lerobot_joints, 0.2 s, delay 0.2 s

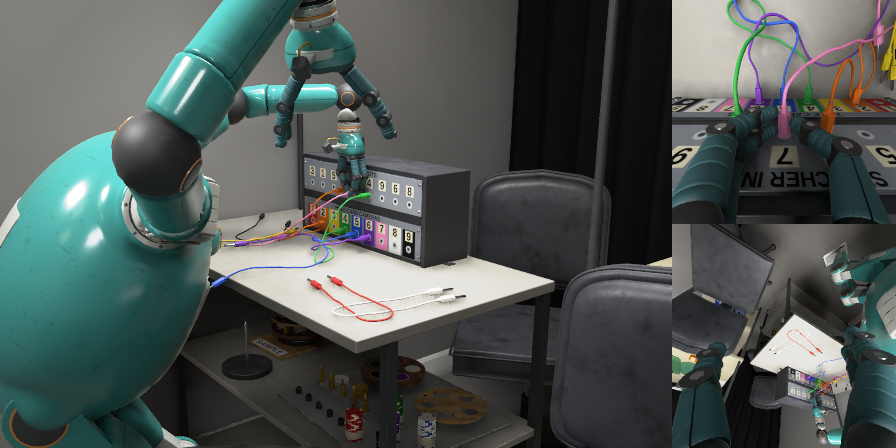R joints 108 128 -29 103 139 -115 -116, 280 -402 392, 25 25 -94, -83 55 -7, 126, tips 0 -75 146, 12 74 147, -12 74 147. L joints 130 82 -95 79 106 -90 -50, 580 381 156, 3 2 -100, -28 96 1, 11, tips 0 14 146, 12 -14 147, -12 -13 147. Torso joints 366. Base. Camera -16 -1315 490, 30 92 -23, 95 -31 0
{"right_j1.pos": 108.3, "right_j2.pos": 128.2, "right_j3.pos": -28.8, "right_j4.pos": 102.6, "right_j5.pos": 139.0, "right_j6.pos": -115.4, "right_j7.pos": -115.9, "right_grip.pos": 100, "right_thumb_x.pos": 0.0, "right_thumb_y.pos": -74.9, "right_thumb_z.pos": 145.6, "right_index_x.pos": 11.5, "right_index_y.pos": 73.6, "right_index_z.pos": 146.7, "right_middle_x.pos": -11.5, "right_middle_y.pos": 73.6, "right_middle_z.pos": 146.7, "left_j1.pos": 130.0, "left_j2.pos": 82.0, "left_j3.pos": -95.0, "left_j4.pos": 79.2, "left_j5.pos": 106.5, "left_j6.pos": -90.4, "left_j7.pos": -50.4, "left_grip.pos": 9, "left_thumb_x.pos": 0.0, "left_thumb_y.pos": 14.5, "left_thumb_z.pos": 145.9, "left_index_x.pos": 11.5, "left_index_y.pos": -13.9, "left_index_z.pos": 146.6, "left_middle_x.pos": -11.5, "left_middle_y.pos": -13.2, "left_middle_z.pos": 147.0, "t1.pos": 366.4, "forward.pos": 0.0, "left.pos": 0.0, "turn_left.pos": 0.0}

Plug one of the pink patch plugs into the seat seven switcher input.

{"right_j1.pos": 108.3, "right_j2.pos": 128.2, "right_j3.pos": -28.8, "right_j4.pos": 102.6, "right_j5.pos": 139.0, "right_j6.pos": -115.4, "right_j7.pos": -115.9, "right_grip.pos": 100, "right_thumb_x.pos": 0.0, "right_thumb_y.pos": -74.9, "right_thumb_z.pos": 145.6, "right_index_x.pos": 11.5, "right_index_y.pos": 73.6, "right_index_z.pos": 146.8, "right_middle_x.pos": -11.5, "right_middle_y.pos": 73.6, "right_middle_z.pos": 146.8, "left_j1.pos": 129.9, "left_j2.pos": 82.2, "left_j3.pos": -95.0, "left_j4.pos": 79.5, "left_j5.pos": 106.5, "left_j6.pos": -90.3, "left_j7.pos": -50.2, "left_grip.pos": 13, "left_thumb_x.pos": 0.0, "left_thumb_y.pos": 17.5, "left_thumb_z.pos": 144.9, "left_index_x.pos": 11.5, "left_index_y.pos": -16.3, "left_index_z.pos": 146.3, "left_middle_x.pos": -11.5, "left_middle_y.pos": -16.9, "left_middle_z.pos": 146.8, "t1.pos": 366.4, "forward.pos": -0.1, "left.pos": 0.0, "turn_left.pos": 0.0}
